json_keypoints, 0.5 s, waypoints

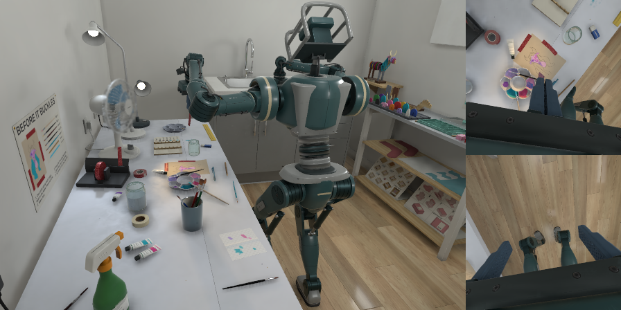R 478 -52 266, 0 0 -100, 0 -100 0, 110. L 211 489 320, 24 8 -97, 34 -94 0, 1. Base. Camera -1091 672 685, 87 -26 -42, -27 -96 3
{"right": {"points": [477.7, -52.6, 386.5, 477.8, 12.6, 266.6, 477.8, -117.4, 266.4]}, "left": {"points": [181.6, 479.2, 436.1, 214.2, 479.1, 320.1, 207.0, 499.3, 320.0]}, "base": [0.0, 0.0, 0.000]}

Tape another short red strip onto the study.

{"right": {"points": [478.0, -52.3, 386.4, 478.0, 12.8, 266.4, 477.9, -117.2, 266.4]}, "left": {"points": [182.1, 479.5, 435.8, 214.4, 480.0, 319.8, 207.7, 498.8, 319.7]}, "base": [30.8, -4.6, 0.240]}
